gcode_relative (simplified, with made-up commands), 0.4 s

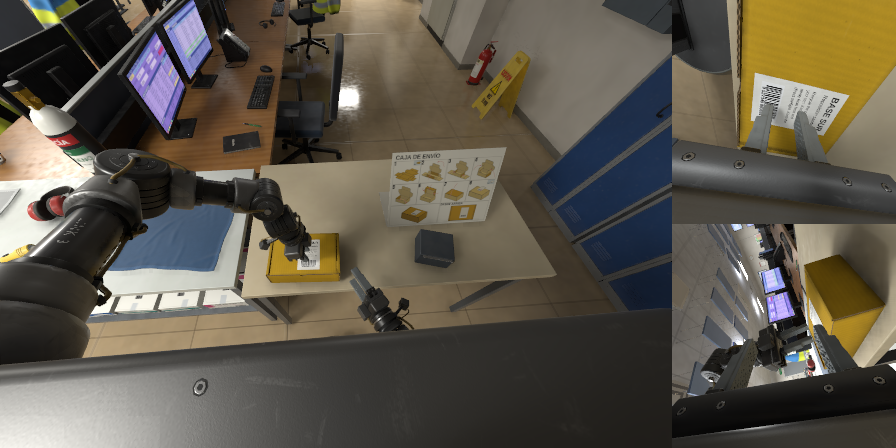R 346 -80 156, 89 45 -7, -8 1 -100, 69. L 456 71 112, 0 -20 -98, 100 -5 1, 27. Base. Head -4 57. Camera 121 -6 812, 54 -4 -84, -8 -100 0

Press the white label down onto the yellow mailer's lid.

T1 G91 G1 X-0.1 Y-0.1 Z-0.4 A0.0 B0.0 C0.0 S110.0
T2 G91 G1 X-7.2 Y78.7 Z32.4 A-0.3 B0.4 C0.2 S91.4
